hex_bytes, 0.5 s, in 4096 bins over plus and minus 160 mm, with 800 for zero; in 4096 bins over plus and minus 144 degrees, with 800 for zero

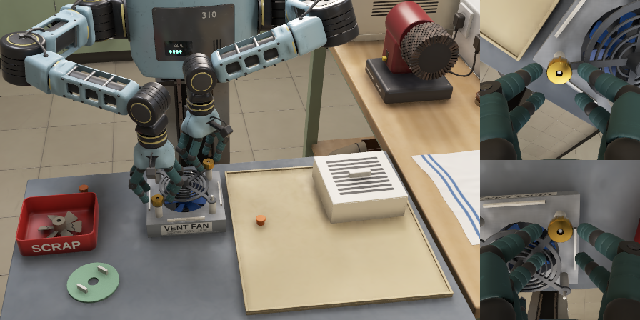R -172 884 1044, 0 100 0, -100 0 -5, 35, tips 18 -26 131, 19 26 131, -19 25 131, -19 -25 131. L -82 886 1166, 0 100 0, -70 0 -71, 35, tips 19 26 131, 19 -26 131, -19 -26 131, -19 26 131. Base. Camera 977, 0 61 79, 100 0 0

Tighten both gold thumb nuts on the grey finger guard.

8798D78047FB8044B8C9C80084D8008007B78008007CC8018008377FF8708D28008028014BECC58007A27F380085380480082A7FE8007BC801800800800
